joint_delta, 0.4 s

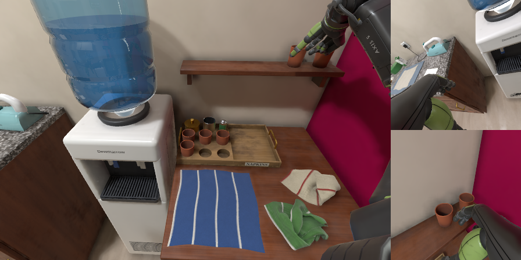R joints 105 78 -65 82 -129 94 -93, 475 -625 393, 57 5 -82, 7 -100 -2, 72, tips 15 4 125, 24 90 126, 6 90 125, -10 40 66, -21 39 60. L joints 63 62 -30 125 69 -104 47, 427 283 256, 0 0 -100, -100 0 0, 96, tips 15 12 123, 21 -106 124, 4 -106 125, -13 -107 122, -28 -104 102. Torso joints 373. Base. Head -28 38. Camera 98 -42 554, 69 -37 -62, -47 -88 0

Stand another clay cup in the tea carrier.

R540409504306413489417501t500500500i500499500m500500500r500500499l500501499 L499500500500500501500500 B500500500 E500500
